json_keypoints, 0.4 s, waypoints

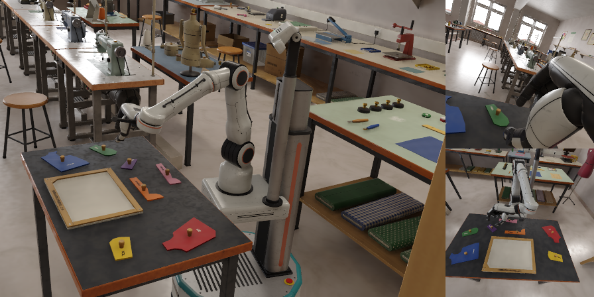R 568 -24 982, 30 -49 -82, -8 -87 49, 27, tips 21 33 177, 22 100 178, 9 62 106, -14 57 94, -31 56 85. Base. Camera 754 1751 1711, -31 -86 -40, -95 30 8
{"arm": {"points": [532.2, 34.7, 1080.2, 570.2, -4.0, 970.6, 566.5, -44.4, 993.6], "thumb": [21.4, 32.8, 176.6], "index": [22.0, 99.5, 178.3], "middle": [8.9, 61.8, 105.8], "ring": [-13.7, 57.3, 93.6], "little": [-30.6, 55.9, 84.6]}, "base": [0.0, 0.0, 0.000]}

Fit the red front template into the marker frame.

{"arm": {"points": [538.4, 110.3, 1072.9, 555.2, 81.7, 955.2, 571.7, 43.4, 976.2], "thumb": [21.4, 32.9, 176.7], "index": [21.8, 99.7, 178.4], "middle": [8.8, 61.7, 106.0], "ring": [-13.7, 57.3, 93.5], "little": [-30.3, 56.0, 84.3]}, "base": [-0.1, 0.1, 0.000]}
